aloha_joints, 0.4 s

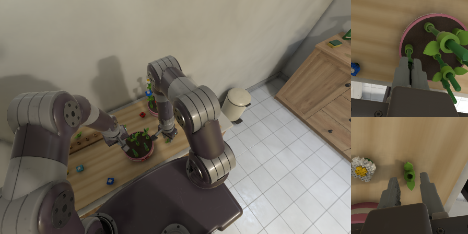R joints 0 39 45 100 1 -4 65, 340 -191 53, 0 0 -100, -92 -39 0, 32. L joints -26 24 39 97 -9 14 35, 392 37 160, 9 0 -100, 0 -100 0, 7. Torso joints 821. Base. Camera 2 -36 882, 45 -27 -85, -51 -86 0
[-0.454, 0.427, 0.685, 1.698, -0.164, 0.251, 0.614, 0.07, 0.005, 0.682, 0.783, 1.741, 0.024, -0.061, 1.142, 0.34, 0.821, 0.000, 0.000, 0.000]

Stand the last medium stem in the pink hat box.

[-0.454, 0.438, 0.692, 1.690, -0.171, 0.240, 0.620, 0.00, 0.005, 0.682, 0.782, 1.741, 0.024, -0.060, 1.143, 0.34, 0.821, 0.000, 0.000, 0.000]
